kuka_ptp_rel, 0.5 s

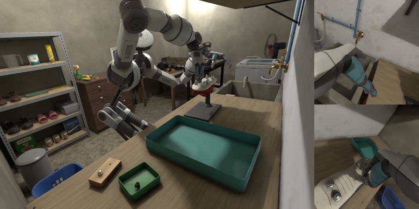R joints 2 144 47 118 105 -98 144, 630 -234 222, 2 2 -100, 12 -99 -1, 10, tips 22 37 154, 23 79 155, 9 55 87. L joints 81 33 -7 113 55 -89 61, 797 209 221, 19 -71 -68, -97 -23 -3, 119, tips 21 13 152, 30 -130 154, 6 -130 154. Torso joints 289. Camera 648 -1241 467, -27 89 -37, 96 25 -8

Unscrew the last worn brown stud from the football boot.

R: PTP_REL {A1 -0.81, A2 1.09, A3 -0.01, A4 -2.04, A5 3.31, A6 -1.80, A7 5.26}
R: GRIP(1.5)
R: SET_thumb({thumb_x 0.0, thumb_y 5.1, thumb_z -0.2})
R: SET_index({index_x 1.1, index_y -6.5, index_z -0.5})
R: SET_middle({middle_x 0.0, middle_y 0.0, middle_z -1.2})
L: PTP_REL {A1 0.03, A2 0.03, A3 0.07, A4 -0.06, A5 0.08, A6 0.00, A7 -0.05}
